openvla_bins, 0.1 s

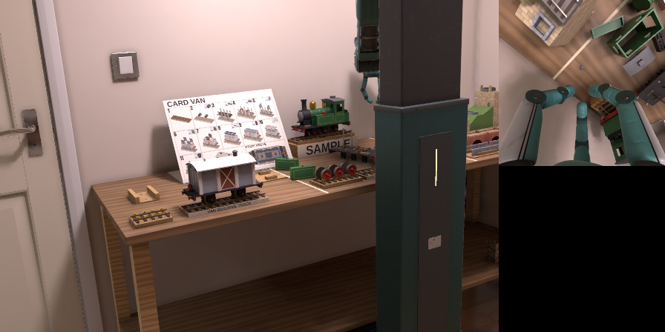R 515 -271 2053, 7 97 24, -76 20 -62, 26, tips 0 -22 152, 18 11 152, -18 10 153. Base. Camera 436, -7 -97 -24

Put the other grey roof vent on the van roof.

128 134 129 128 128 128 44 128 128 128 128 128 128 128 128 128 128 128 128
